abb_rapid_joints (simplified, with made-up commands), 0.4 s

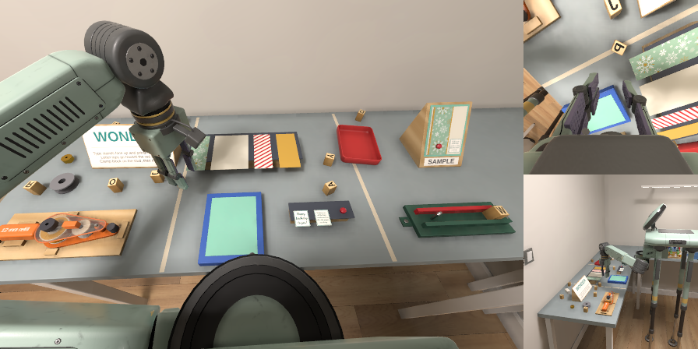R joints -95 105 66 126 62 99 79, 532 156 96, 0 -1 -100, 90 -44 0, 40. Torso joints 538. Base. Head -3 52. Camera 231 -4 460, 61 -3 -79, -5 -100 0
MoveAbsJ [-94.5,105.4,65.7,125.7,62.4,99.3,79.3], v10, fine, tool0;
g_MoveTo 39.5;
Set_torso [538.0];
Set_base [0.0,0.0,0.0];
Set_head [-3.0,52.0];

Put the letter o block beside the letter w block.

MoveAbsJ [-99.6,106.7,72.3,112.0,67.5,99.3,78.4], v300, fine, tool0;
Set_head [-3.2,51.9];
